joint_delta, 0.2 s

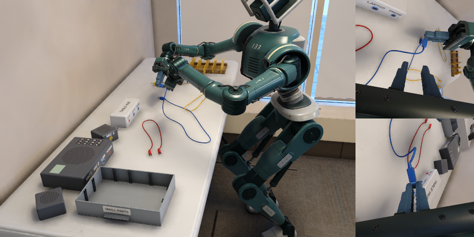R joints 51 51 -44 103 -92 60 -105, 533 -155 878, 38 67 -63, 45 46 77, 7. L joints 81 35 -75 98 -77 56 29, 489 -15 925, 9 -75 -66, -52 -60 61, 28. Torso joints 269. Base. Camera 649 1466 1525, -11 -88 -46, -99 15 -4

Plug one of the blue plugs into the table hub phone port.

R500500500501500500501493 L492431510423526501454500
